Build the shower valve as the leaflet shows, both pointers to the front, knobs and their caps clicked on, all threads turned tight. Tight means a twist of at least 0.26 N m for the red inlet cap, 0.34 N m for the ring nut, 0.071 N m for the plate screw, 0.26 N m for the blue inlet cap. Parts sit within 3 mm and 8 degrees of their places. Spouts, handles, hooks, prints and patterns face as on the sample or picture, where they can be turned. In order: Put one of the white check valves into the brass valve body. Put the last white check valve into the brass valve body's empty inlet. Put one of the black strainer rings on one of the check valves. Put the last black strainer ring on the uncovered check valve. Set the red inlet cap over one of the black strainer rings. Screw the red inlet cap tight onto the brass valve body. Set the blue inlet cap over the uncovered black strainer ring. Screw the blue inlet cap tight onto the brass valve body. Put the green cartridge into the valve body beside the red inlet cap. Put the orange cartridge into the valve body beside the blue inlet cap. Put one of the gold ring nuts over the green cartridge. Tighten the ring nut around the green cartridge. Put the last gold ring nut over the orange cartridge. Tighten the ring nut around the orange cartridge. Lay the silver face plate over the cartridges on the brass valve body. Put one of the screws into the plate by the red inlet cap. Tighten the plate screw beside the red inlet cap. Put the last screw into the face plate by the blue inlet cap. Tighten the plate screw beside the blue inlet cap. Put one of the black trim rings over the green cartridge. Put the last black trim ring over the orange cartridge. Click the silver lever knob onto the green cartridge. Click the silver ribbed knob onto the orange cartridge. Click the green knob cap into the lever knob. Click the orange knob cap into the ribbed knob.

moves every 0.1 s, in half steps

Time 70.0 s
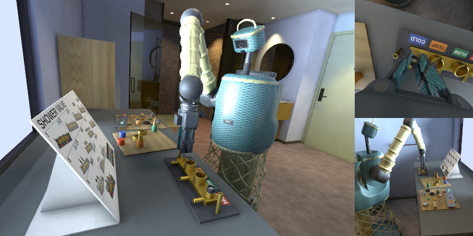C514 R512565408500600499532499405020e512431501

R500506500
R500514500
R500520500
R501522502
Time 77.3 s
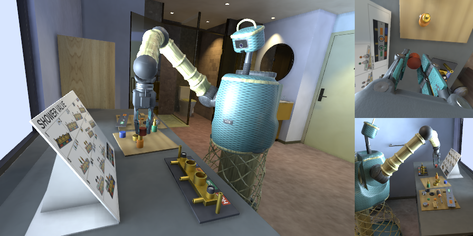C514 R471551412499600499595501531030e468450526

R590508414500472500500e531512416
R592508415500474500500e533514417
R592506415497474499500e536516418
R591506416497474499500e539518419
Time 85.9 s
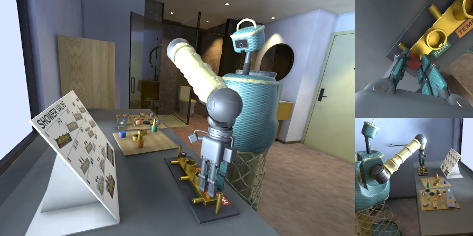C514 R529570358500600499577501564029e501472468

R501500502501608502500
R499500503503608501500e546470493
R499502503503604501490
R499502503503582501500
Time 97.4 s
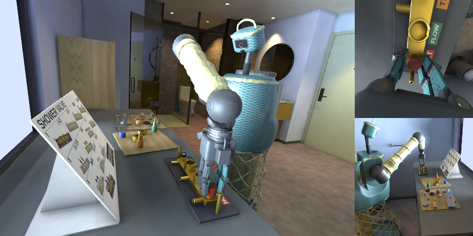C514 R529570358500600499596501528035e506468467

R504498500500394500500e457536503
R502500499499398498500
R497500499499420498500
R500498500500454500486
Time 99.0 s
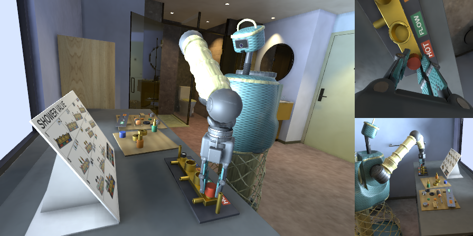C514 R529570358500600499593499464029e513463466

R500500500
hold
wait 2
R500500500500454500510
R499502503500408500505
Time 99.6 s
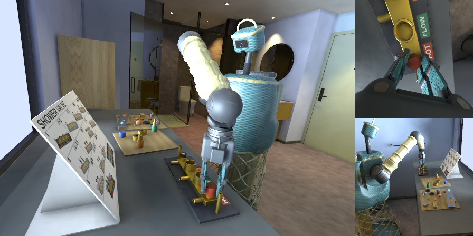C514 R529570358500600499599499487034e511465467

R499502503500394500500e451532504
R502500499500392500500
R502498499500392500500
R502500499500398500500e460536504
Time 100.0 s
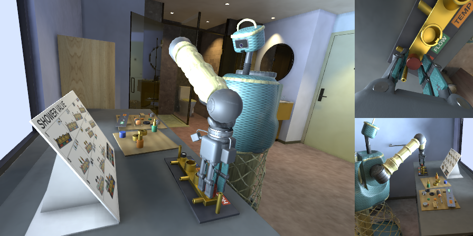C514 R529570358500600499577501563035e502471467

R500500500500420500500
R497500499500454500487
R502500499500518500500
R503500501500578500500e526476499
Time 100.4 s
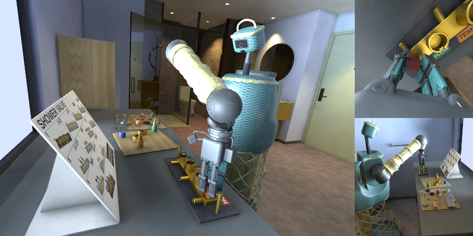C514 R529570358500600499570500571029e498474467

R502500499500604500500
R500502500500608500500e541466498
R500502500501610502490
R500502500501604502500e544470494
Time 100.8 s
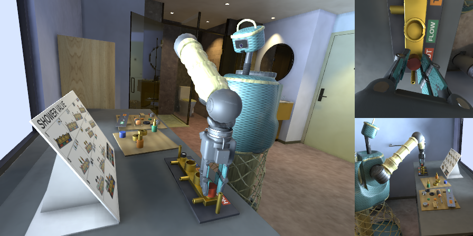C514 R529570358500600499600499498029e507467467

R500502500501580502500
R498502501501546502510
R498502501501482502506
R499500498500422500500
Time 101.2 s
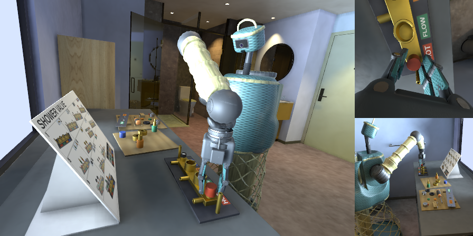C514 R529570358500600499599500487035e511465467

R499498498500396500500e453534503
R500498500500392500500
R503500501500392500500
R502500499500398500500e461534503
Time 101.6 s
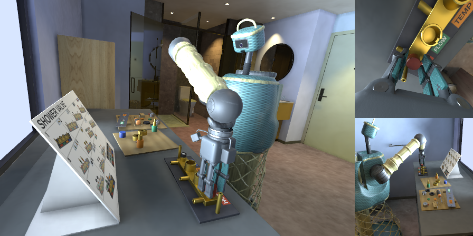C514 R529570358500600499577500563035e501472467

R502500499500420500500
R498500501500454500487
R501500502500518500500
R503500501500578500500e524476499
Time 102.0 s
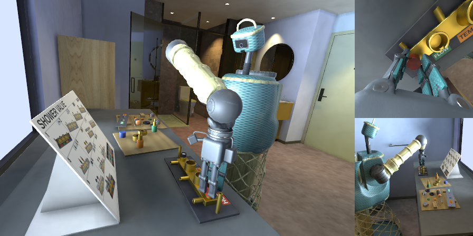C514 R529570358500600499563501577030e498474467

R501500502500604500500
R501500502500610500500e541466498
R501500502501610502490
R500500500503604501500e547470495
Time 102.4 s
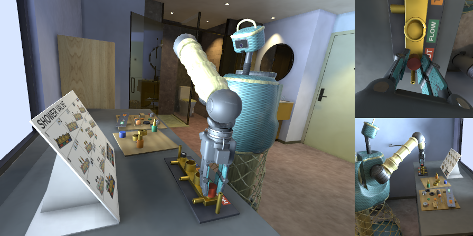C514 R529570358500600499600499498029e507467467

R498500501503582501500
R498500501501552502510
R498500501501512502505
R498500501500480500500
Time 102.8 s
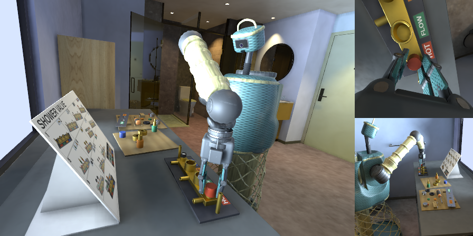C514 R529570358500600499596499472035e512464466

R500500500500466500500e480514501
R500498500500464500500
R500500500500464500500
R500500500500460500500
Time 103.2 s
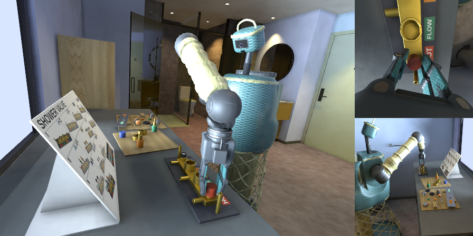C514 R529570358500600499600500499035e508466467

R503500501500434500500
R502498499500406500500e461530503
R500500500500396500500
R500500500500398500500e461534503
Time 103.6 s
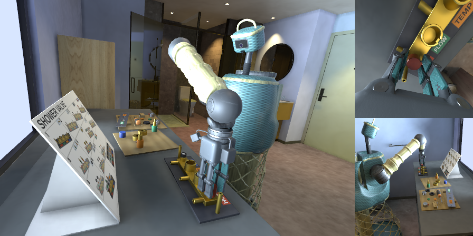C514 R529570358500600499578500563035e501472467

R503500501500420500500
R500500500500454500487
R500500500500518500500
R502500499500578500500e524476499
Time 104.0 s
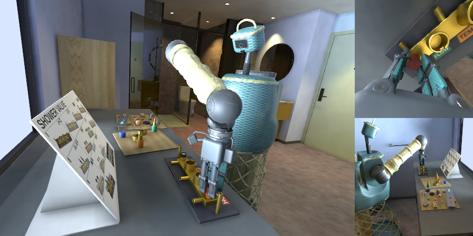C514 R529570358500600499570500571029e498475467

R501500502500604500500
R500500500501608502500e541466498
R500500500501610502500
R500500500501604502490
